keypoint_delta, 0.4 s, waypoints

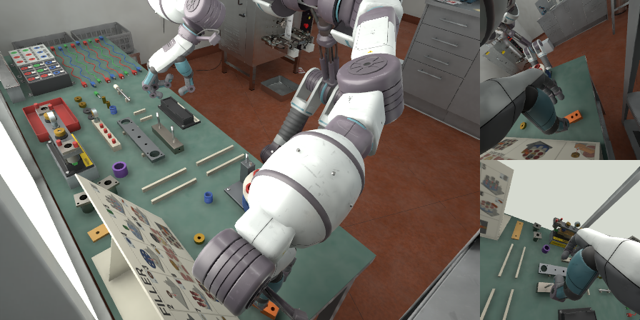R -185 485 814, 0 100 0, -95 0 -32, 26, tips 24 26 134, 25 90 136, 9 54 93. L 79 607 305, 0 100 0, -49 0 -87, 48, tips 21 -24 153, 34 -92 155, 9 -92 155. Base. Camera 710, 2 67 75, 100 -3 0

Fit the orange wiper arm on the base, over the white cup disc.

R500500500495500498503500501t500500500i500501499m500500500 L499506502502499504499499495t500496500i500504500m500504500 B500500500
